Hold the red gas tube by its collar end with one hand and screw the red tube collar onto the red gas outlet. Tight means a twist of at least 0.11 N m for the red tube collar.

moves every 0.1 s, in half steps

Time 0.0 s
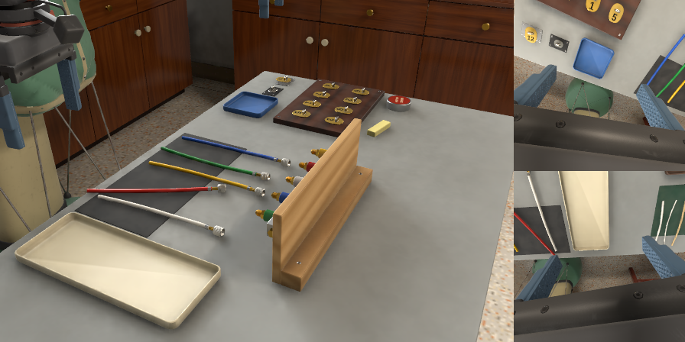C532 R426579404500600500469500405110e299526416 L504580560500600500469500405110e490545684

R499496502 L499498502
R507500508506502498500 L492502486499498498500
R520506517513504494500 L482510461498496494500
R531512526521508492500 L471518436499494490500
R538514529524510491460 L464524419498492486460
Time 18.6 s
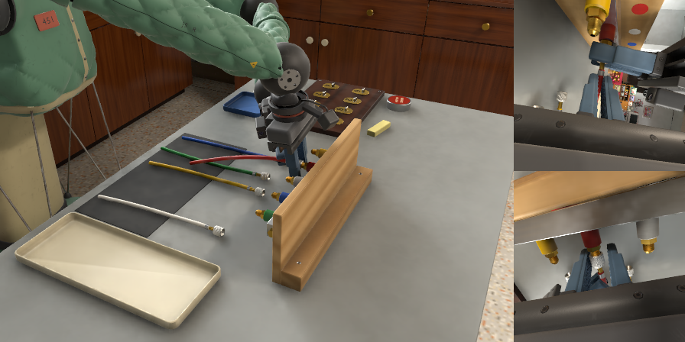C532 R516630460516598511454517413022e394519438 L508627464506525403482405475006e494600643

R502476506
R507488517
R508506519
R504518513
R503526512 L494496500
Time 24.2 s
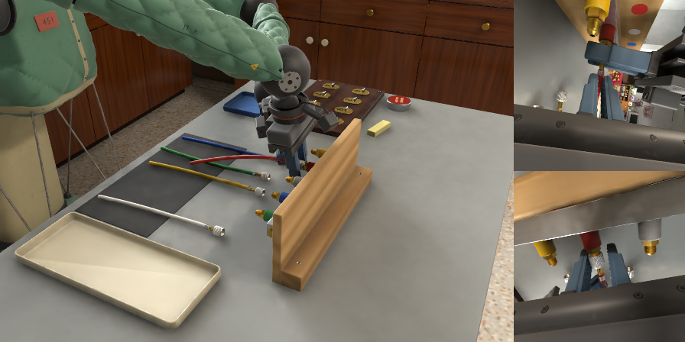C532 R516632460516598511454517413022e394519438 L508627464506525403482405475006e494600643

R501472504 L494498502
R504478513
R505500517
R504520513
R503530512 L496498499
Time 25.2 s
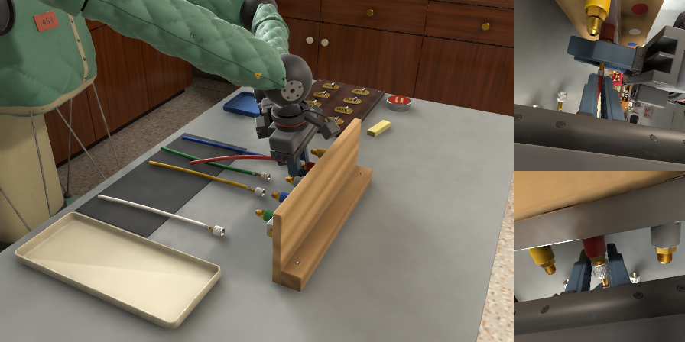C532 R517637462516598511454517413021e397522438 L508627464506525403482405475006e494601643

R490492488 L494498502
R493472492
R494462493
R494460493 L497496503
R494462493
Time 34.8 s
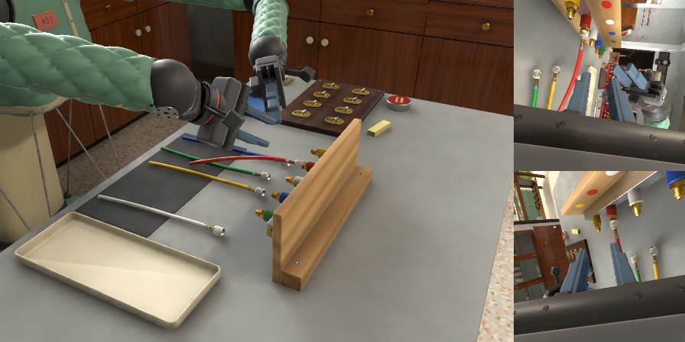C532 R501607455570557543470578445030e343536411 L505612483506525403482405475024e496592663

hold
hold
hold
hold
hold
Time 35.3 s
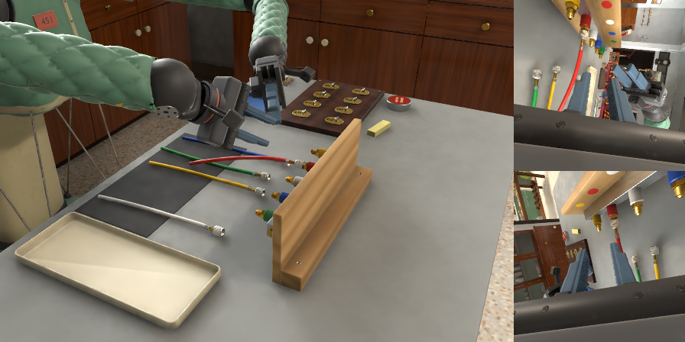C532 R501607455570557543470578445030e343536411 L505612483506525403482405475024e496592663

hold
hold
hold
hold
hold
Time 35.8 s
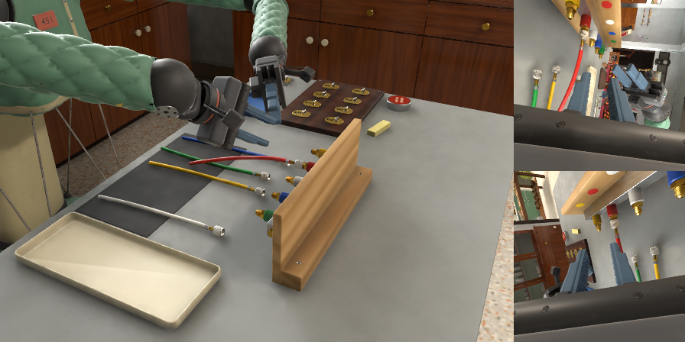C532 R501607455570557543470578445030e343536411 L505612483506525403482405475024e496592663

done
